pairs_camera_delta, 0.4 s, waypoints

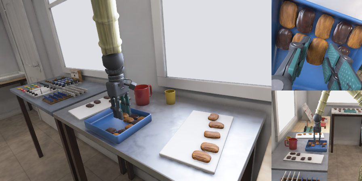R -59 96 744, 13 94 32, -66 33 -68, 36. Base. Camera 391, -12 -94 -32

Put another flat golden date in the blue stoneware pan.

position x=-16 y=+8 z=+2 rotation rx=+0.4 ry=+0.2 rz=+0.5 grip=-1 | base forward=+0 left=+0 turn_left=+0.0
